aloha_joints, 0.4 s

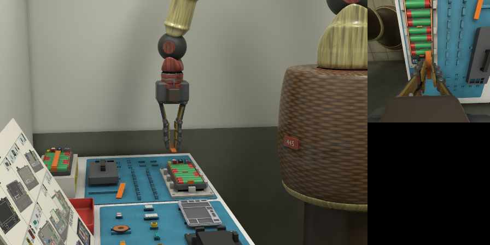R joints 39 29 37 99 -3 15 -111, 406 -305 920, 0 -1 -100, 97 -26 0, 13. Torso joints 407. Base. Camera 1009 1130 1270, -40 -90 -18, -91 41 0
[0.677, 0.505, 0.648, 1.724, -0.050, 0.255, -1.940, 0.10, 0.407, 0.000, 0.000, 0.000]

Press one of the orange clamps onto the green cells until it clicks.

[0.573, 0.496, 0.705, 1.778, -0.027, 0.163, -1.859, 0.06, 0.407, 0.000, 0.000, 0.000]
